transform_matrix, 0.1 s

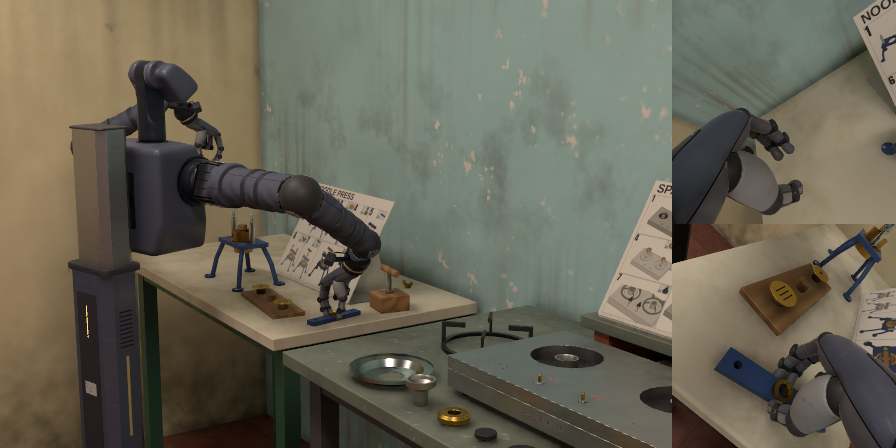R 284 -408 777, 0 0 -100, 12 99 0, 22, tips 15 29 124, 24 66 125, 6 66 125, -10 40 63, -21 39 57. L 480 280 1094, 0 0 -100, -98 18 0, 31, tips 15 -24 124, 24 -70 126, 6 -70 125, -10 -40 66, -21 -39 59. Base. Camera -1532 -2046 1482, 73 66 -19, 67 -75 -1
right matrix: -0.992 0.124 -0.002 0.284 0.124 0.992 0.000 -0.408 0.002 0.000 -1.000 0.777; gripper: 0.022; thumb: 0.015 0.029 0.124; index: 0.024 0.066 0.125; middle: 0.006 0.066 0.125; ring: -0.010 0.040 0.063; little: -0.021 0.039 0.057
left matrix: -0.175 -0.985 -0.003 0.480 -0.985 0.175 0.001 0.280 0.000 0.003 -1.000 1.094; gripper: 0.031; thumb: 0.015 -0.024 0.124; index: 0.024 -0.070 0.126; middle: 0.006 -0.070 0.125; ring: -0.010 -0.040 0.066; little: -0.021 -0.039 0.059
base: 0.000 0.000 0.000

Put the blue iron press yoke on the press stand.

right matrix: -0.992 0.124 -0.002 0.284 0.124 0.992 0.000 -0.407 0.002 0.000 -1.000 0.777; gripper: 0.007; thumb: 0.018 0.059 0.112; index: 0.022 0.049 0.120; middle: 0.005 0.051 0.119; ring: -0.010 0.040 0.060; little: -0.021 0.039 0.054
left matrix: -0.175 -0.985 -0.003 0.480 -0.985 0.175 0.001 0.280 0.000 0.003 -1.000 1.093; gripper: 0.030; index: 0.024 -0.069 0.125; little: -0.021 -0.039 0.060
